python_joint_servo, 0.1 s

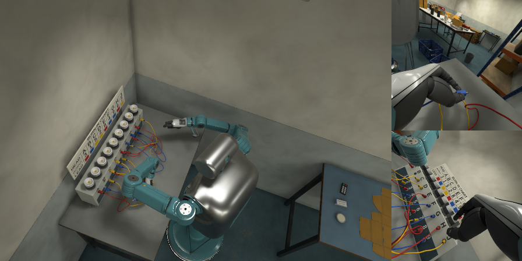R joints 22 49 -24 121 54 -27 -18, 518 -169 246, 65 29 -71, 40 66 63, 13, tips 15 27 124, 16 66 126, 6 44 74. L joints 90 15 -124 92 97 -108 -86, 364 262 123, 27 80 -54, 96 -17 23, 0, tips 15 -37 124, 16 -59 125, 7 -45 63. Torso joints 348. Base. Camera -80 610 1726, 25 -50 -83, -78 -62 14
right.servo_j([0.383, 0.857, -0.417, 2.110, 0.937, -0.480, -0.316])
right.gripper.move(0.013)
right.move_thumb(0.015, 0.027, 0.124)
right.move_index(0.016, 0.066, 0.126)
right.move_middle(0.006, 0.044, 0.074)
left.servo_j([1.576, 0.269, -2.172, 1.605, 1.693, -1.889, -1.495])
left.gripper.move(0.000)
left.move_thumb(0.015, -0.037, 0.124)
left.move_index(0.016, -0.059, 0.125)
left.move_middle(0.007, -0.045, 0.063)
torso.move(0.348)
base.move(0.000, 0.000, 0.000)

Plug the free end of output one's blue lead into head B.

right.servo_j([0.383, 0.857, -0.420, 2.107, 0.939, -0.476, -0.319])
right.move_thumb(0.015, 0.027, 0.125)
right.move_index(0.015, 0.066, 0.126)
left.servo_j([1.648, 0.278, -2.218, 1.714, 1.530, -1.865, -1.608])
left.move_thumb(0.018, -0.064, 0.112)
left.move_index(0.021, -0.034, 0.113)
torso.move(0.349)
